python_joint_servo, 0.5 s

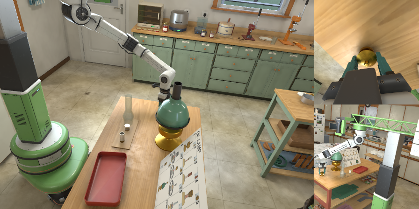R joints -48 59 103 61 -66 -65 1, 827 64 37, 0 0 -100, -40 -92 0, 56. Torso joints 611. Base. Camera 782 -1097 840, 0 83 -56, 99 6 9
arm.servo_j([-0.829, 1.025, 1.795, 1.072, -1.160, -1.141, 0.010])
arm.gripper.move(0.056)
torso.move(0.611)
base.move(0.000, 0.000, 0.000)

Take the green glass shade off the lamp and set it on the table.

arm.servo_j([-0.834, 1.030, 1.795, 1.087, -1.160, -1.147, 0.004])
arm.gripper.move(0.074)
